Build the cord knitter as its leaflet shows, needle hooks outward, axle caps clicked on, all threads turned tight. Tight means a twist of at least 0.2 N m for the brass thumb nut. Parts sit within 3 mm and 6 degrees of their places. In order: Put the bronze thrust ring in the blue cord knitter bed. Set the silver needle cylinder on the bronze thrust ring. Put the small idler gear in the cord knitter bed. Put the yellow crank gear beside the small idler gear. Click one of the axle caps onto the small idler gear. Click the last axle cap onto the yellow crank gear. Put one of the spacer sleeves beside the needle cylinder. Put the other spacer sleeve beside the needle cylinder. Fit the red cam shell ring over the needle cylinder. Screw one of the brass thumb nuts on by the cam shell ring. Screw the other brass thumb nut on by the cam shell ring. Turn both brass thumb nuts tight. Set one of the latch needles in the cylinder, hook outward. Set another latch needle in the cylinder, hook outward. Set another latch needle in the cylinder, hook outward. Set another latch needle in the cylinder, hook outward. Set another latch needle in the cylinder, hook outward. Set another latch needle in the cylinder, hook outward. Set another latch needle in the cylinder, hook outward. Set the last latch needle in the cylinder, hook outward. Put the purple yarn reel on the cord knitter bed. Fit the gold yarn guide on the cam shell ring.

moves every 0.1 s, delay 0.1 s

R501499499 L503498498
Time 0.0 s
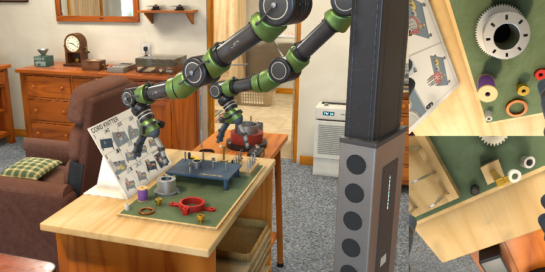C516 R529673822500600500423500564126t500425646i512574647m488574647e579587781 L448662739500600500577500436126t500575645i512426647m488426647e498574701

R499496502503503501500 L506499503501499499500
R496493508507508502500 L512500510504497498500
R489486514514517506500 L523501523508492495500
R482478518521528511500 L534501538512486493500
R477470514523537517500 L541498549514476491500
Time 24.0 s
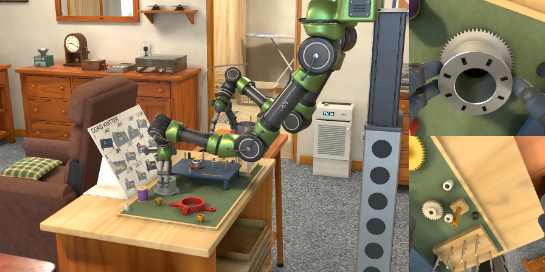C516 R519662835500600500571500571126t500425646i512574647m488574647e595643801 L462684740500600499514501599067t500543646i512458647m488458647e540636692

Lt500480496i500514498m500515498
Lt500469493i500523497m500523496
Lm500523496
Lt500468492i500526495m500527495
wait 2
L501488499
L501475499
L501455500
L502440501
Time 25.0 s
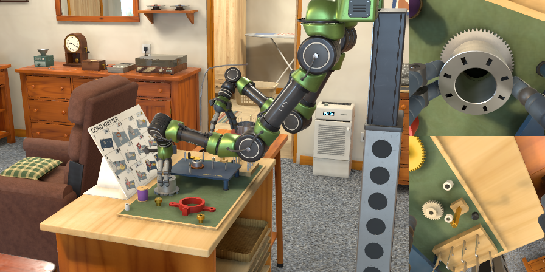C516 R519662835500600500571500571126t500425646i512574647m488574647e595643801 L462682740500600499514501599063t500540645i512460646m488460646e540636692

L509430509500499500500
L518431520500498500500
L531447536500496500500
L541467549500494500500
L549486558500493500500
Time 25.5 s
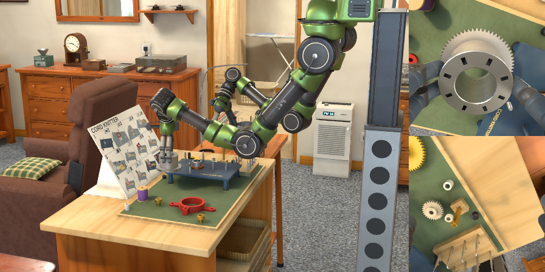C516 R519662835500600500571500571126t500425646i512574647m488574647e595643801 L466659744500600499512501599063t500540645i512460646m488460646e538634695

L552497561500493500500
L552503560500493500500
L548507556501493500500
L536514542
L524519527501497500500
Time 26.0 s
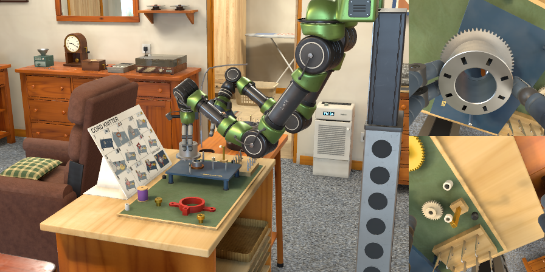C516 R519662835500600500571500571126t500425646i512574647m488574647e595643801 L484657767500600498503502600063t500540645i512460646m488460646e548637703

L512517513
hold
hold
hold
hold
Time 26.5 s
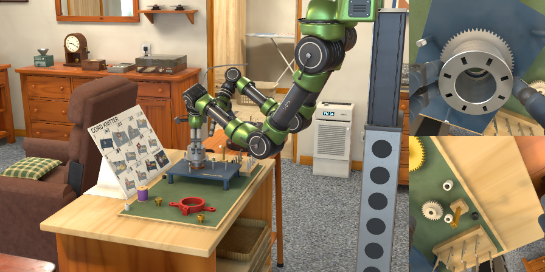C516 R519662835500600500571500571126t500425646i512574647m488574647e595643801 L490663774500600499500501600063t500540645i512460646m488460646e552638705

hold
L502499498
L502501497
L502503497
L501505497
L501510498
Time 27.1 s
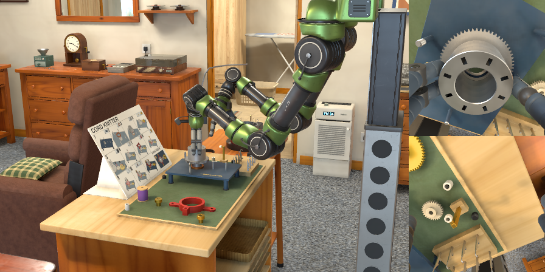C516 R519662835500600500571500571126t500425646i512574647m488574647e595643801 L491664774500600499500501600063t500540645i512460646m488460646e553639704

L501514499
L501513499
L501511499t500476495i500520497m500520497
Lt500492499i500507499m500507499
L501502499t500501500i500499500m500499500
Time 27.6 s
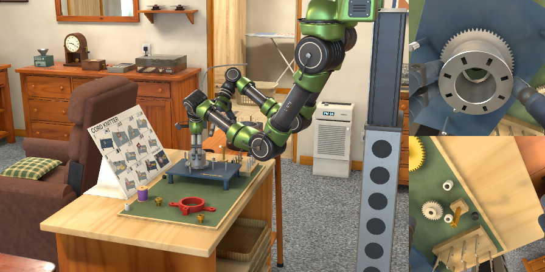C516 R519662835500600500571500571126t500425646i512574647m488574647e595643801 L491670774500600499500501600064t500541645i512459646m488459646e554639703

Lt500502500i500498500m500498500
Lt500502500i500497500m500497500
Lt500503500i500496500m500496500
Lt500507500i500494500m500494500
Lt500506500i500496500m500496500
hold
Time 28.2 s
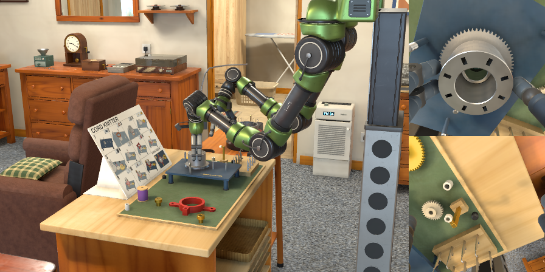C516 R519662835500600500571500571126t500425646i512574647m488574647e595643801 L491670774500600499500501600077t500547645i512453646m488453646e554639703

Lt500501500
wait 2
R499494495500504500500t500508500i500492500m500492500 L501489499
R497490490500508500500t500512500i500488500m500488500 L500479496500499500500t500494500i500505500m500505500
R494492483500514500500t500511500i500489500m500489500 L496474482t500486500i500513500m500513500
R492498477501519500500t500510499i500490499m500490499 L491477463500498500500
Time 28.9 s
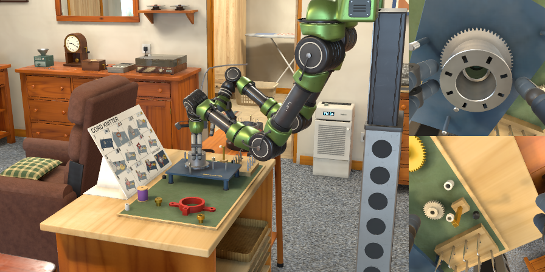C516 R518661834500600500573500569117t500432646i512566647m488566647e594643800 L491668774500600499500501600078t500548645i512453646m488453646e553639703

R491504474501522499500t500511500i500489500m500489500 L485484442t500496501i500512500m500512500
R490507472501523499500t500511500i500489500m500489500 L481490426500498500500t500505500i500512500m500512500
R489508472501523499500t500512500i500488500m500488500 L479493417500497500500t500506500i500512500m500512500
R489508472501524499500t500511500i500489500m500489500 L478494414500497500500t500495500i500501500m500501500
R490509472500524499500t500511500i500489500m500489500 L478495413500497500500t500482498i500505499m500505499
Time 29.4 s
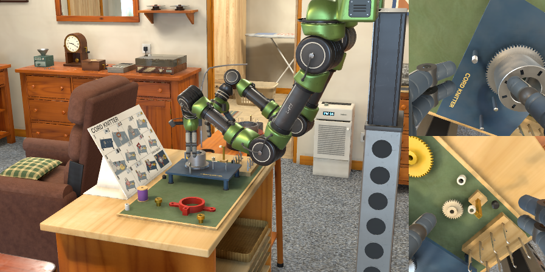C516 R514663824502600501590498544079t500451646i512547647m488547647e597645793 L484661750500600500497500600052t500542645i512474646m488474646e553642693

R490510473500523499500t500503500i500498500m500498500 L478495413500497500500t500493500i500504500m500504500
R490512475500522500500t500513498i500490499m500490499 L478495413t500491500m500504500
R491515476501520500500t500501500i500499500m500499500 L478495414500497500500t500497501m500503501
R492518479501518500500t500513498i500489499m500489499 L479496417
R494521482500515499500t500499500i500499500m500499500 L481497424499497500500t500496500m500501500
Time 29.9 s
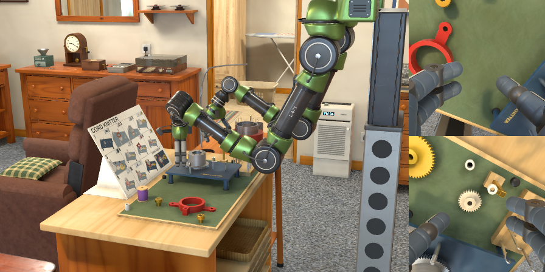C516 R510667814503600500599497515058t500463645i512538647m488538647e599647788 L475660717500600500493499600033t500528645i512477646m488477647e551643681

R496525487500512499500 L486504442i500502499m500503499
R497527490500509500500t500495501 L491509462t500487496i500510497m500511497
R499527494i500502500m500502500 L496510481t500498500i500500501m500499500
R500526497 L499507492t500495499i500503500m500503499
R501519499500501500500 L501502498500500500500t500504502i500496501m500495501
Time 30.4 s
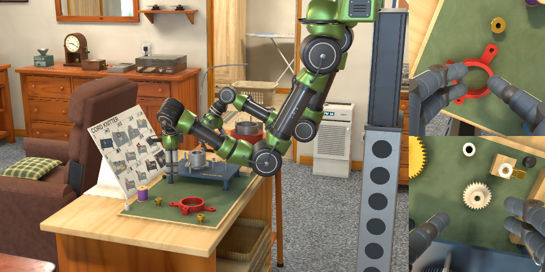C516 R508677809504600500600496501057t500462645i512536646m488536646e602648785 L470662699500600500491500600021t500520644i512481646m488482646e549643676

hold
L501500500i500497501
hold
hold
L501499500
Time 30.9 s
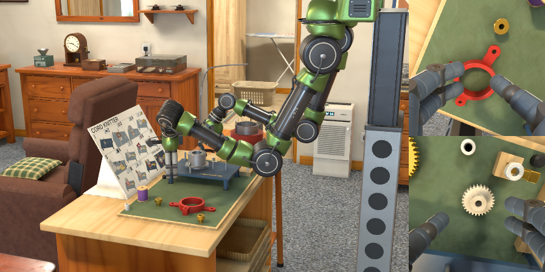C516 R508681809504600500600496501058t500462646i512537646m488537646e603648785 L470662698500600500491500600027t500523645i512478647m488479646e549643676

hold
hold
R501499501
L502499501
R501499502
hold
L501499501
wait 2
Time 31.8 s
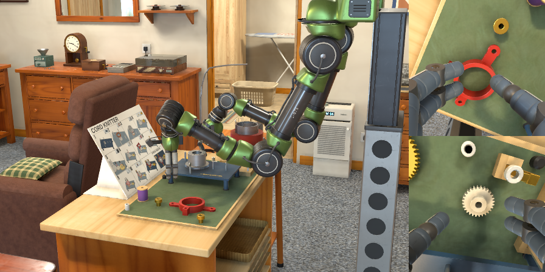C516 R508681810504600500600496501058t500462646i512537646m488537646e603648785 L470662699500600500491500600027t500523645i512478647m488479646e549643676

R502506499
R502513499
R502521499
R501523500
R502522500
R501519500
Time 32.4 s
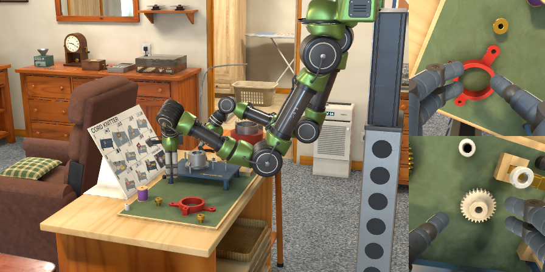C516 R508686810504600500600496501058t500462646i512537646m488537646e604648784 L470662699500600500491500600027t500523645i512478647m488479646e549643676

R501514500
R501509500
R501505500
hold
hold
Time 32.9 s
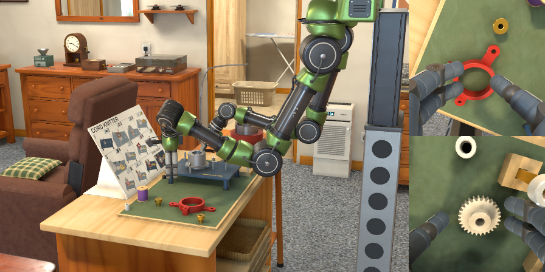C516 R508692810504600500600496501058t500462646i512537646m488537646e605649784 L470662699500600500491500600027t500523645i512478647m488479646e549643676

Rt500504500i500496500m500496500
Rt500512500i500488500m500488500
Rt500512500
Rt500512500i500488500m500488500
Rt500503499i500498500m500498500
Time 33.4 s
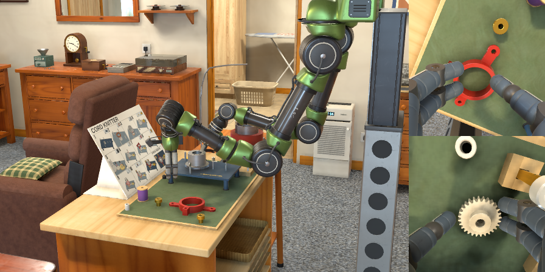C516 R508692810504600500600496501037t500472646i512527646m488527646e605649784 L470662699500600500491500600027t500523645i512478647m488479646e549643676

Rt500512496i500492498m500491498
Rt500523490i500483494m500483494
Rt500528488i500477492m500477492
hold
Ri500476492m500477492
